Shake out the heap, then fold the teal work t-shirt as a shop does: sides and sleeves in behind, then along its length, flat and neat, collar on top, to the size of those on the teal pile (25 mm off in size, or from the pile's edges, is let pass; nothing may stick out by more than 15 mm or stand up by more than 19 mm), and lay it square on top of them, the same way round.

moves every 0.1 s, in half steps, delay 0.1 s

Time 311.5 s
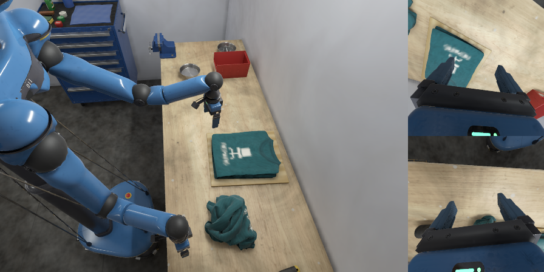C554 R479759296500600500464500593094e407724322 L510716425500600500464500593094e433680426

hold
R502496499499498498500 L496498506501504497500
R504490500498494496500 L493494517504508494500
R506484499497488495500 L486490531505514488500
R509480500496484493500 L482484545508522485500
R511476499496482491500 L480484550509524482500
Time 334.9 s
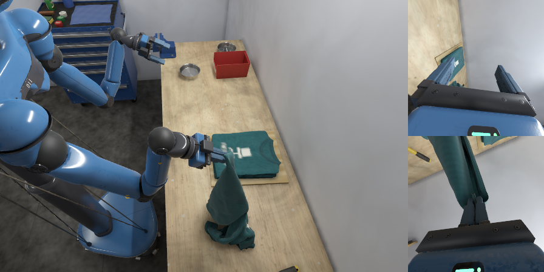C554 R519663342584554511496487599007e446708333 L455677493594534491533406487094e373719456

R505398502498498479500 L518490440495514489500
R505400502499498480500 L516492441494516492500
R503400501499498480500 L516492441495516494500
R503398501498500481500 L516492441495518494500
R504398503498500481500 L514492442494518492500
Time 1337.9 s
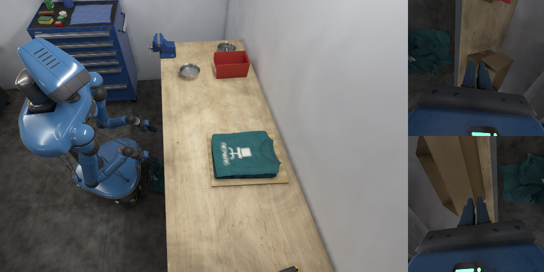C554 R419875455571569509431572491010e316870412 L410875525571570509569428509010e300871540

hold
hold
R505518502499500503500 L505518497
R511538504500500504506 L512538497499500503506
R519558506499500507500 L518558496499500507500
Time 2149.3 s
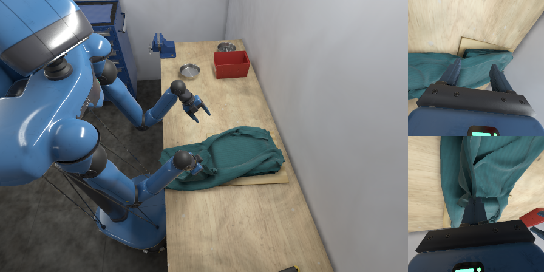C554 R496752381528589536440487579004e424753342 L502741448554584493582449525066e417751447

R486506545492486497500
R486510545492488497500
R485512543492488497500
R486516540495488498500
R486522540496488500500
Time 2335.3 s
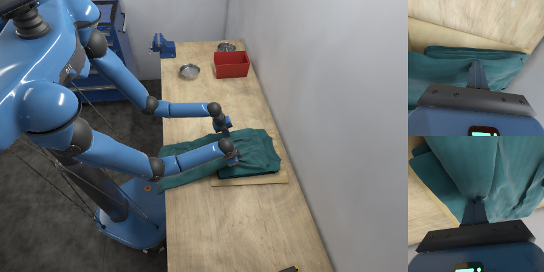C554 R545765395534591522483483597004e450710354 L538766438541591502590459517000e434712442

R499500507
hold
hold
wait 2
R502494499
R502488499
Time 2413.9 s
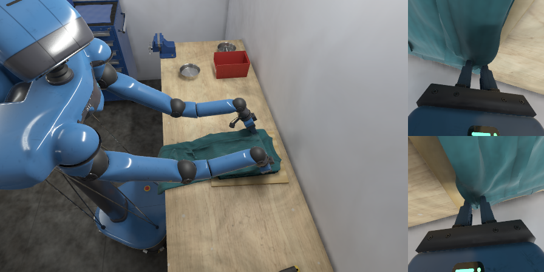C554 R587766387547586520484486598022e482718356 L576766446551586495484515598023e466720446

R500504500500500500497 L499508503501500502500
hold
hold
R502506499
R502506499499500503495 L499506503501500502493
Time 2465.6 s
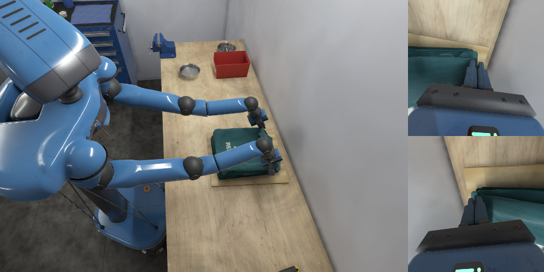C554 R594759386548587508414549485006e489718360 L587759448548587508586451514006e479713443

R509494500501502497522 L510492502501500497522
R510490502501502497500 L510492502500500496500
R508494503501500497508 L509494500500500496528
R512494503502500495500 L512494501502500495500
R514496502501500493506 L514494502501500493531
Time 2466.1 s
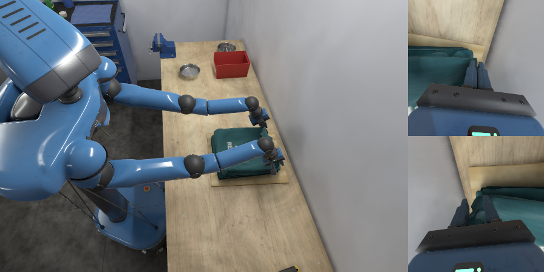C554 R596757386550586508415551487035e490715360 L589758448551586508585448514010e479710443

R516494501501500493500 L516494501501500493500
R516494501501500493506 L516494501501500493509
R516494501500500491500 L516494501501500493500
R514496502500500491497 L514496502503500492497
R512496501503500492500 L512494501502500490500
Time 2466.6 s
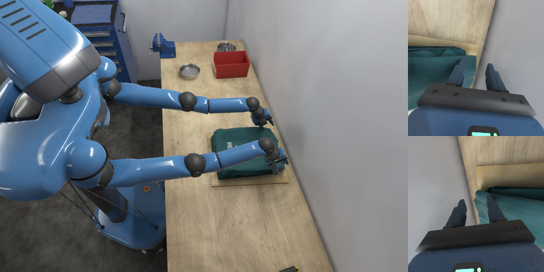C554 R601756387556582509419557487047e491712360 L594757448556582509581443513047e481704443

R509496500503500492494 L509500500500500491494
R509498500502500490500 L510500502500500491500
R510498502502500490497 L510496502502500490497
R510498502500500491500 L509498500503500492500
R507496501500500491500 L508496498503500492500
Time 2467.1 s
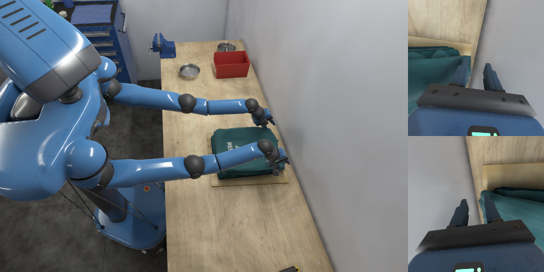C554 R604756387563577510424564488038e490715360 L597756449563577510576436512038e480710443

R502488499 L502486499
R497478499 L496478500499500498500
R496470500 L496470500
R494472501 L494474501
R493472499 L493474499
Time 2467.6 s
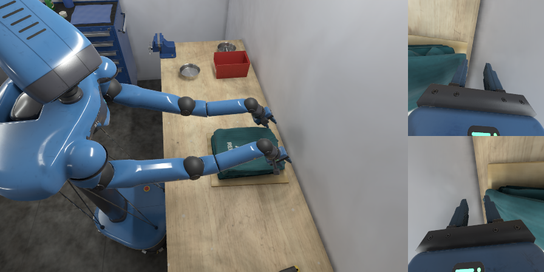C554 R604751387566575510426567488038e489718360 L597751449566574510573433512038e478714443

R495476498 L495476498
R497486499 L497484499
hold
R498498501
hold
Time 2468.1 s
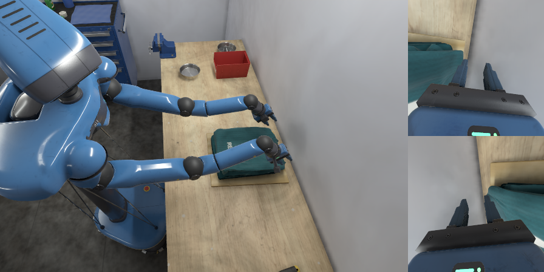C554 R604747387566575510426566488038e489718360 L596747448566574510573433512038e478715443

hold
R493494499500500500504 L488490499500500500504
R481486498501500502512 L476484496498500501511
R470478499504500503500 L462478494497500504500
R462472499504500503514 L453472494497500504519
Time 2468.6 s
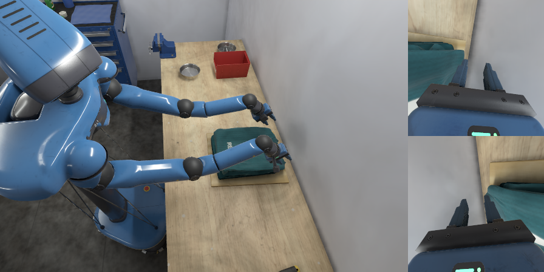C554 R602746387565575511426566488043e488720360 L594746448566575510573433512039e477719443

R454474498503500505500 L448472494497500504500
R453474499503500505508 L448474494495500504507
R452476497501500506500 L447476492496500506500
R452480497501500506508 L446478493496500506508
R449480496502498508500 L446480493496500506500
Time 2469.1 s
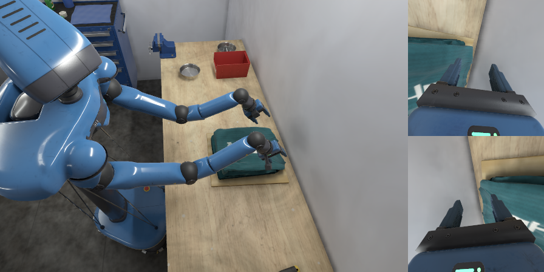C554 R590739386562577512423563490065e484729359 L580738446563577508576436514065e472730443

R446480495502498508508 L446480493497500508508
R444482494502500508500 L443482492495500509500
R443484497502500508504 L445484491495500509504
R452488497502500508500 L454488493496500506500
R466492499501500506500 L467492496498500505500
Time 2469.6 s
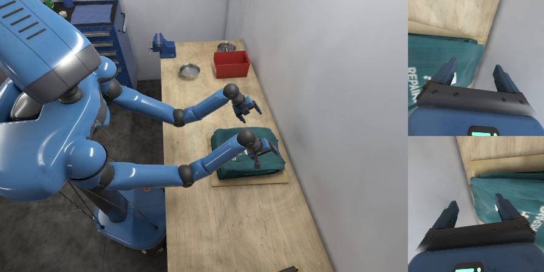C554 R575734385557581514419558491085e481735359 L565733444558581505580442517085e469736442

R482496500 L483498497
hold
hold
hold
hold
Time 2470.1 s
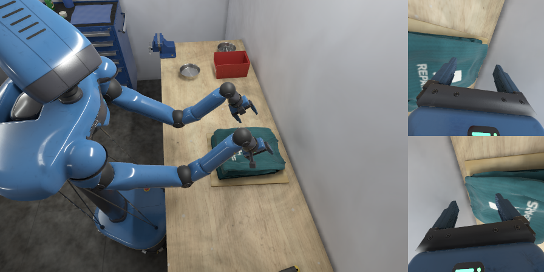C554 R570733385555582514418556491085e480737359 L561732444556583504581444517085e468737442

hold
Re497496499 Le496498502
R500500500e495494498 Le494494501
Re494492496 Le492492502
Re492490497 L498502501e490492503
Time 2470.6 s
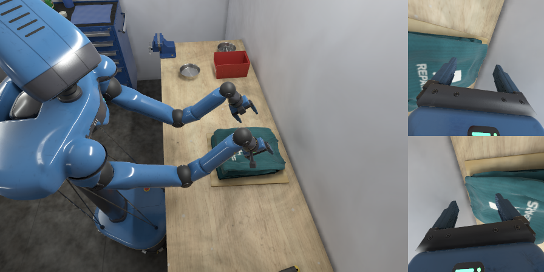C554 R570733385555583514418556491085e480736359 L561732444556583504581444517085e467736442

Re489488496 Le487490502
Re488486495 Le487486502
Re487484495 Le485484501
R499502498e487482495 Le485482501
Re486480494 Le485480501
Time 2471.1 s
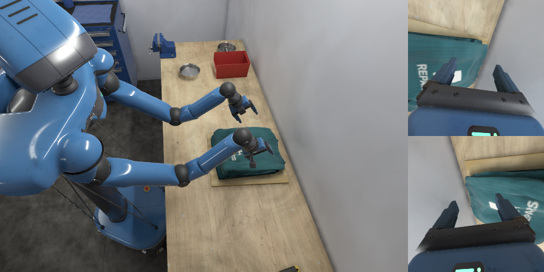C554 R570733385555583514418556491085e477732358 L561732444556583504581444517085e464733442

Re487478495 Le483480502
Re487478495 Le485478501
R498498501e487478495 Le485478501
Re487476495 Le485478501
Re487476495 Le485476501
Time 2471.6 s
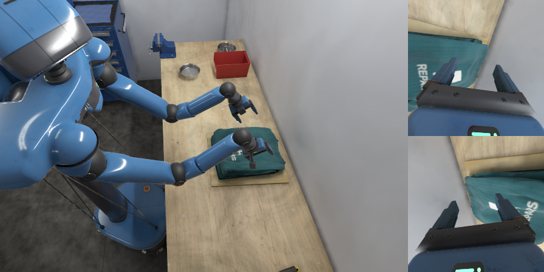C554 R570733385555583514418556491085e473726357 L561732444556583504581444517085e460727442

Re487474495 Le485476501
Re487474495 Le485474501
Re489476496 Le487476502
Re491480495 L500498500e489480501
R500498500e492482497 Le492484502
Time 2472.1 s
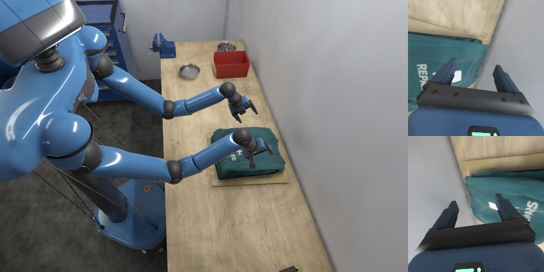C554 R570733385555583514418556491085e469719356 L561733444556583504581444517085e456720442

Re495484498 Le494486501
Re496488497 Le494488501
hold
hold
hold
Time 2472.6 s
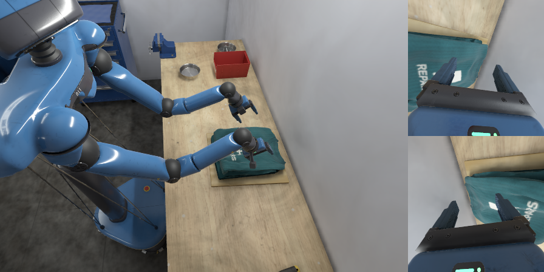C554 R570733385555583514418556491085e468716355 L561733444556583504581444517085e455716443

R500496500
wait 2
R497498499 L497498499
R485500496501500502500 L484500499498500501500
R470504493502500504500 L468502498496502502500
R454506487503498505500 L453506499495502504500
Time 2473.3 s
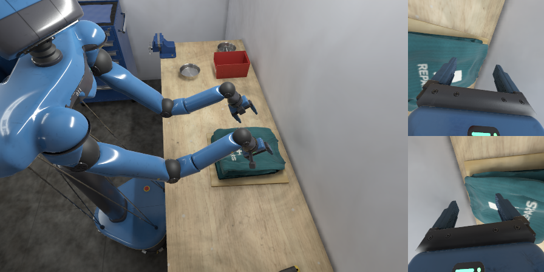C554 R569733384554583515417556491085e467717355 L559733444556583503581444517085e454717443

R440508482503498505500 L439508498495500504500
R435508481502500508500 L434508497496500506500
R435510481502500508500 L433508495496502506500
R438510481504500507500 L434510497495502507500
R438510481504498507500 L435512498495500507500
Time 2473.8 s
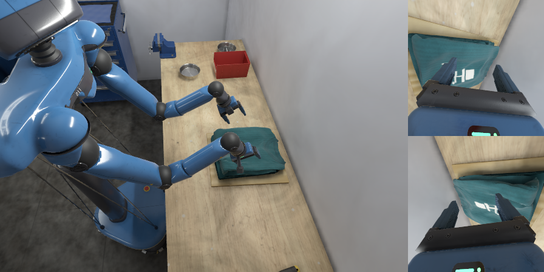C554 R553735380549585517415551492085e458725351 L543735443552585500584449518085e444725443

R435510481502498508500 L435510498495500507500
R438510481502500508500 L437508498495502507500
R449508487501500506500 L447506497
R464506491501498506500 L462506499497500504500
R482502495 L479504499
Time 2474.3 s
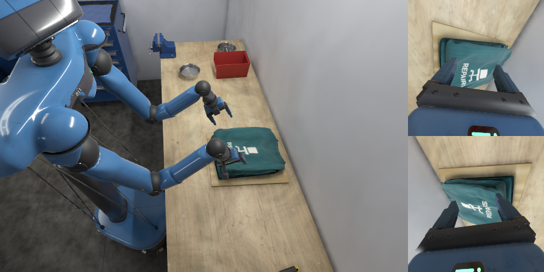C554 R537738375544588519412546492085e448732347 L526737442548588495586454520085e433732444

hold
hold
hold
R499500498505506502497 L500500500501500502497
R497502495510512506495 L499500498501500502493
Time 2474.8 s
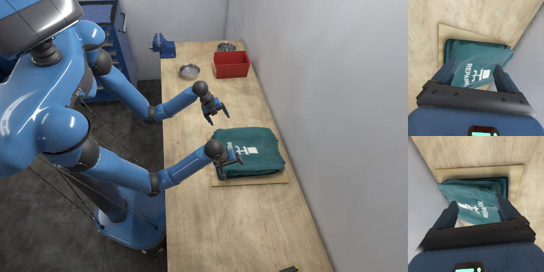C554 R535738374542588520411544492085e447732347 L524738442547588494587455521085e431733444

R497504495514516511500 L501502497502500504500
R499506494520520515500 L501504497503502505488
R499506494521522516500 L501506497503502505500
R499506494521522516500 L501506497503500505494
R500506496521522516500 L501504497503500505500
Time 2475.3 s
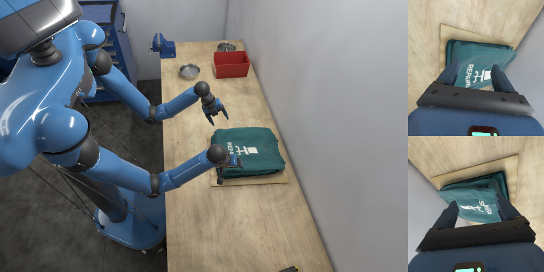C554 R535739373536589527407534513085e448732345 L524739441543590496589458519073e433732444

R499506494520524515491 L499504498503500505495
R500506496520524515500 L498506496502500508500
R500508496523522515496 L498506496502500508495
R500508496523522515500 L501504497503500505500
R500508496520522515497 L501506497503502505495
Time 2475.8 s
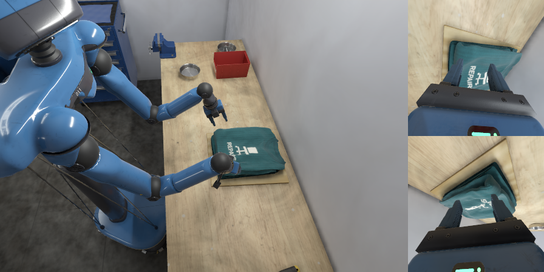C554 R535741372530588538409515538067e449731342 L524741441538593498591463518058e436731443

R499506498520522515500 L499506498503502505500
R499506498521522516497 L499506498503500505495
R499508498521522516500 L498506496503500505500
R501508497521522516500 L498506496503500505495
R502508499520520517500 L501506497
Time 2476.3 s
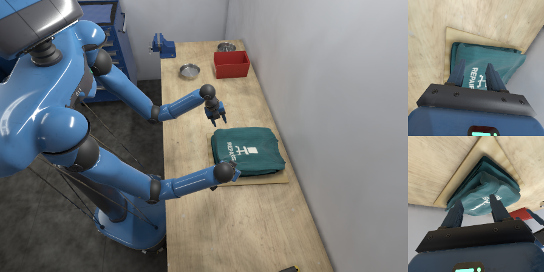C554 R535744371527583549419492558061e448732339 L524743440533594500593468517048e437730442

R500510500519518522495 L501506497501500502495
R497510499519518524500 L501506497
R499508498518518523500 L501506497500500500494
R500508500518518523500 L499506498
R500508500519518524495 L498506496499500498495
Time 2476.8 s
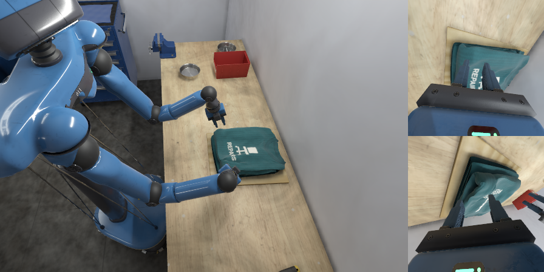C554 R535747371520577560437463568056e449731336 L524745439531595500594469516032e437730442

R500510500519516524500 L498506496
R502510499518516523500 L499506498500500500495
R502510499518518523500 L501508497
R503512501520518523495 L501508497500500500495
R503512501520518523500 L501510497
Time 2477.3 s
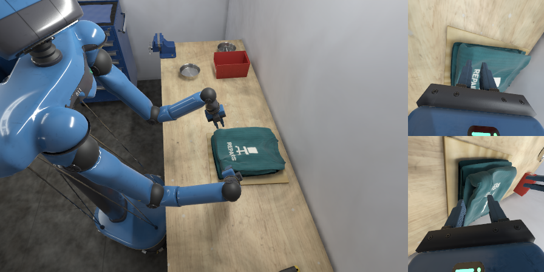C554 R535749371514570570458441568051e450731334 L524746438531595500594469517022e436730441

R503512501518518523497 L500510496500500500495
R501514502518518523500 L498512496
R502516504518516523500 L499512498500500500496
R502518508513512518500 L500516496
R503518514510508511500 L502520495500500500495
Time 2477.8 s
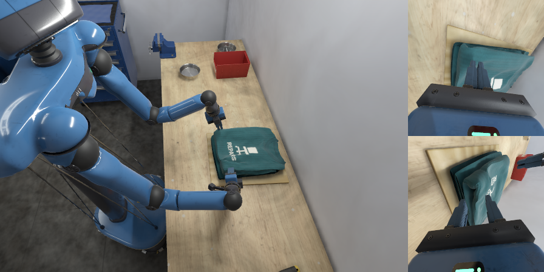C554 R536754371512559580486421560043e451731332 L525750437531595500594469516005e435731441

R501518520505504506500 L501520497
R500516522501502502500 L501516497
R499508516 L501510497
hold
R499500498
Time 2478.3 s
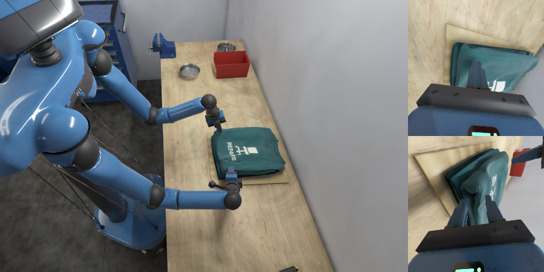C554 R536758376512557581491419558043e450731334 L525754437531595500594469516000e434732441

hold
hold
hold
R502498504 L498502501
R504500507500500500497 L498506501
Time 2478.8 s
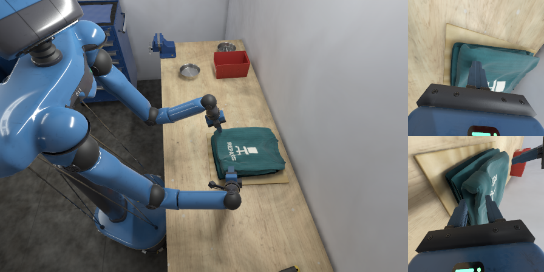C554 R536758376512557581491419558043e450731334 L525755436531595500594469516000e434732441

R503500512 L497512499
R503500514 L497516499
R503500516 L497516499
R503500516 L497514499
R502500517 L497514499
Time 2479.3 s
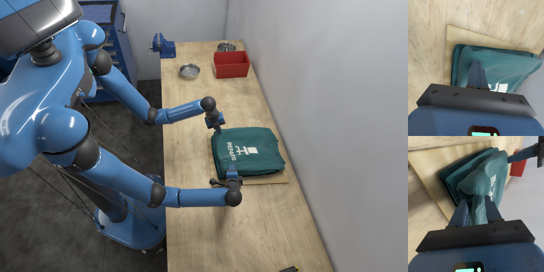C554 R537758379512557581491419558040e451731335 L524758436531595500594469516000e432732441

R499500516 L497514499
R499502516 L497514499
R499500516 L499514498
R500500513 L500512500
R500500509 L500508500498500501500
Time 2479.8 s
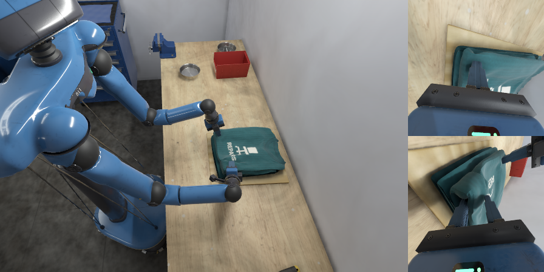C554 R537758384512557581491419558040e451731336 L524762436531595500594469516000e431733441

R498500505
hold
hold
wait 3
R501502497500498500490 L498502501
R499506494500498500490 L497504499502500499500
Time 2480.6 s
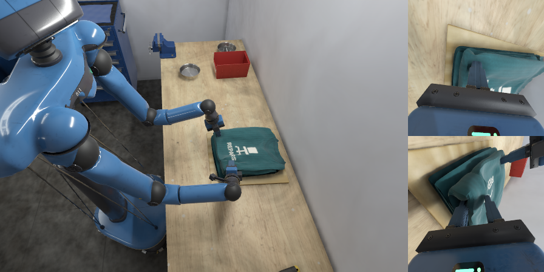C554 R537758385512557581491419558040e451731337 L524763436531595499594469517000e431733441

R499508494500500500490 L499506498
R499508494500500500490 L499506498
R501506493500500500490
R502506495500500500490 L500504500
R500506496500500500490 L500504500
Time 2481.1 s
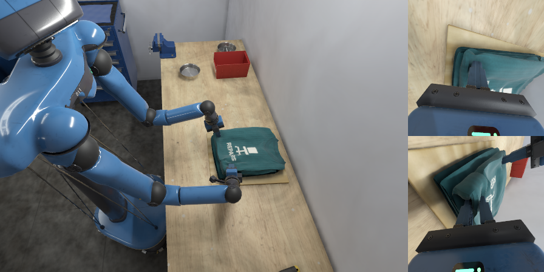C554 R537760383511557582490419558020e451731336 L524764436531595500594469517000e430734441

R500506496500500500493 L498504501
R499504498500500500495
hold
hold
R500500500
R500500500500500500490
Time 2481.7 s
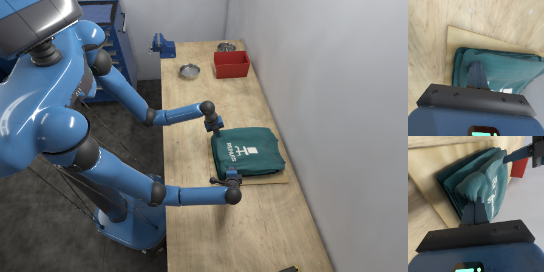C554 R537762382511557582490419558006e451731336 L524765436532595500594469516000e430734441

hold
hold
R501500497
R499500494
R500500491
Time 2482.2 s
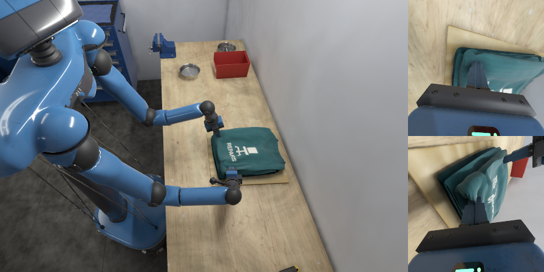C554 R538762382511557582490419558006e451730336 L524765436532595500594469516000e430734441

R499500489
R500500487
R500502487
R499502489
R499500489498502501500
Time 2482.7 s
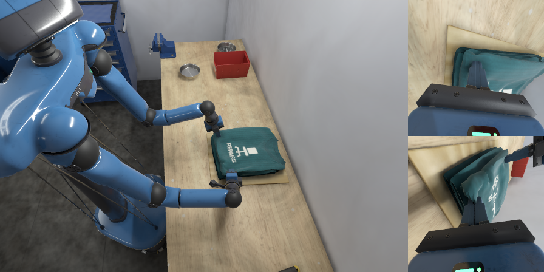C554 R538762379511557582490419558006e451730335 L524765436532595500594469516000e430734441

R499500489
R498502492
hold
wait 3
R498498501 L497502499
R496498500 L495502498
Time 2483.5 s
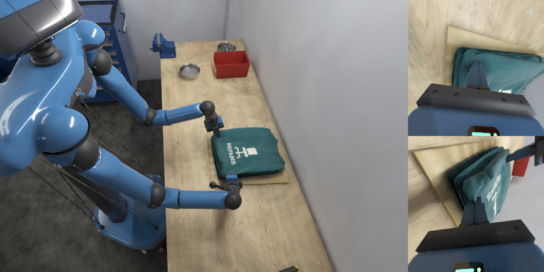C554 R537762377512557581491419558006e451731334 L524765436532595500594469516000e430734441

R493500499 L492502497
R492500497 L489504496
R493500499 L489504496
R493498499500498500500 L489502496
R491498500 L488502497
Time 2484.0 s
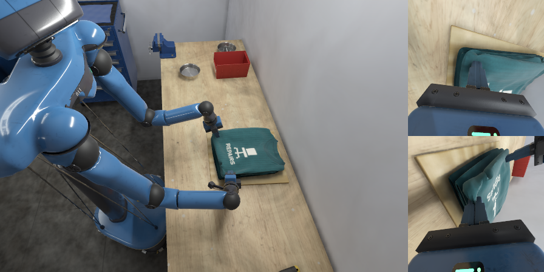C554 R536762377512557581491419558006e449732334 L522765436532595500594469517000e428734441

R492500497 L489502496
R493500499 L492502497
R496500500 L495502498
R497500499
hold
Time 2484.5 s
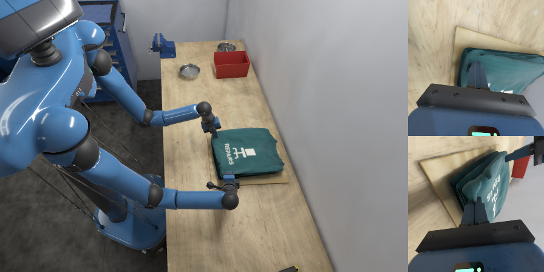C554 R534762377511557581491419558006e448732334 L520765435532595500594469516000e426735441

hold
hold
R500500500500500500521
hold
hold
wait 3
